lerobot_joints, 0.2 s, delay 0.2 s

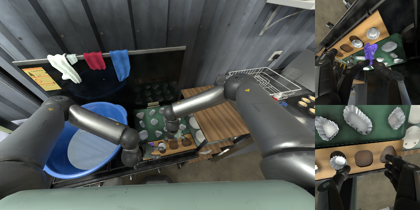R joints 86 16 -125 104 -66 -15 -102, 414 -130 801, 3 -17 -98, 17 -97 18, 85, tips 0 -52 145, 23 50 147, 0 51 147, -23 51 147. L joints 74 25 -115 134 -66 -62 69, 349 38 871, 44 -25 -86, 50 86 1, 0, tips 0 17 145, 23 -78 145, 0 1 146, -23 -77 145. Torso joints 798. Base. Head -2 50. Camera 132 -3 1520, 64 -2 -77, -3 -100 0
{"right_j1.pos": 85.6, "right_j2.pos": 16.1, "right_j3.pos": -125.1, "right_j4.pos": 104.5, "right_j5.pos": -65.6, "right_j6.pos": -15.0, "right_j7.pos": -101.7, "right_grip.pos": 67, "right_thumb_x.pos": 0.0, "right_thumb_y.pos": -51.9, "right_thumb_z.pos": 145.1, "right_index_x.pos": 23.0, "right_index_y.pos": 50.0, "right_index_z.pos": 147.0, "right_middle_x.pos": 0.0, "right_middle_y.pos": 50.7, "right_middle_z.pos": 146.8, "right_ring_x.pos": -23.0, "right_ring_y.pos": 50.5, "right_ring_z.pos": 146.9, "left_j1.pos": 73.6, "left_j2.pos": 24.6, "left_j3.pos": -114.7, "left_j4.pos": 133.5, "left_j5.pos": -65.5, "left_j6.pos": -62.0, "left_j7.pos": 69.5, "left_grip.pos": 0, "left_thumb_x.pos": 0.0, "left_thumb_y.pos": 17.4, "left_thumb_z.pos": 144.9, "left_index_x.pos": 23.0, "left_index_y.pos": -77.9, "left_index_z.pos": 144.7, "left_middle_x.pos": 0.0, "left_middle_y.pos": 0.6, "left_middle_z.pos": 145.7, "left_ring_x.pos": -23.0, "left_ring_y.pos": -77.2, "left_ring_z.pos": 145.4, "t1.pos": 797.7, "forward.pos": 0.0, "left.pos": 0.0, "turn_left.pos": 0.0, "pan.pos": -1.9, "tilt.pos": 50.1}

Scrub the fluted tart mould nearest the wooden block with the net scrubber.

{"right_j1.pos": 85.7, "right_j2.pos": 16.1, "right_j3.pos": -125.1, "right_j4.pos": 104.6, "right_j5.pos": -65.6, "right_j6.pos": -15.1, "right_j7.pos": -101.6, "right_grip.pos": 68, "right_thumb_x.pos": 0.0, "right_thumb_y.pos": -52.3, "right_thumb_z.pos": 145.1, "right_index_x.pos": 23.0, "right_index_y.pos": 50.3, "right_index_z.pos": 146.9, "right_middle_x.pos": 0.0, "right_middle_y.pos": 51.7, "right_middle_z.pos": 146.7, "right_ring_x.pos": -23.0, "right_ring_y.pos": 50.9, "right_ring_z.pos": 146.9, "left_j1.pos": 73.6, "left_j2.pos": 24.5, "left_j3.pos": -114.7, "left_j4.pos": 133.5, "left_j5.pos": -65.6, "left_j6.pos": -62.0, "left_j7.pos": 69.6, "left_grip.pos": 0, "left_thumb_x.pos": 0.0, "left_thumb_y.pos": 3.1, "left_thumb_z.pos": 138.9, "left_index_x.pos": 23.0, "left_index_y.pos": -78.0, "left_index_z.pos": 144.7, "left_middle_x.pos": 0.0, "left_middle_y.pos": 19.6, "left_middle_z.pos": 134.7, "left_ring_x.pos": -23.0, "left_ring_y.pos": -77.3, "left_ring_z.pos": 145.3, "t1.pos": 797.7, "forward.pos": 0.0, "left.pos": 0.2, "turn_left.pos": 0.0, "pan.pos": -1.9, "tilt.pos": 50.1}
